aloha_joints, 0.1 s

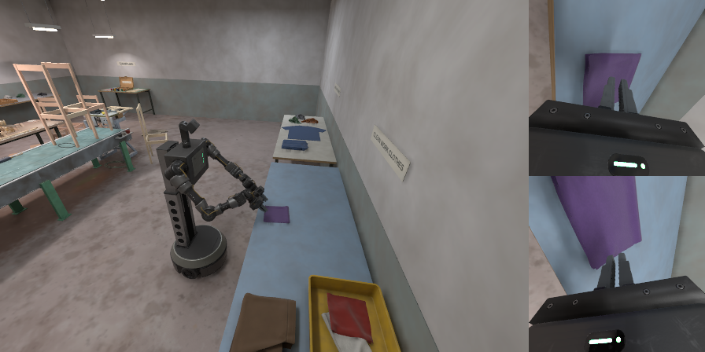R joints 41 14 -26 88 -46 -68 -23, 708 -156 87, 70 10 -70, 70 9 71, 8. L joints 50 -1 -56 76 -11 -83 -18, 689 -16 86, 71 6 -70, 70 10 71, 9. Torso joints 725. Base. Camera 902 -1484 1180, -13 85 -50, 99 17 2
[0.871, -0.023, -0.980, 1.332, -0.185, -1.442, -0.309, 0.08, 0.707, 0.239, -0.454, 1.529, -0.801, -1.194, -0.410, 0.07, 0.725, 0.000, 0.000, 0.000]

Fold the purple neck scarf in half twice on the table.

[0.905, -0.050, -0.998, 1.223, -0.177, -1.396, -0.310, 0.09, 0.744, 0.245, -0.519, 1.449, -0.716, -1.146, -0.440, 0.08, 0.725, 0.000, 0.000, 0.000]
